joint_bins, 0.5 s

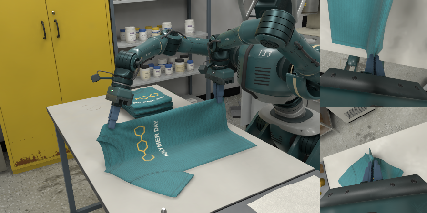R joints 105 2 -111 45 -73 62 -136, 682 -14 921, 41 17 -90, -1 -98 -19, 4. L joints 125 12 -100 121 119 -72 101, 265 -13 921, 0 -1 -100, 0 -100 1, 4. Torso joints 262. Base. Camera 962 920 1348, -41 -84 -36, -89 46 -5

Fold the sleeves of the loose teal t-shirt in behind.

134 108 142 104 134 131 130 0 140 168 144 140 149 102 110 0 128 128 128 128
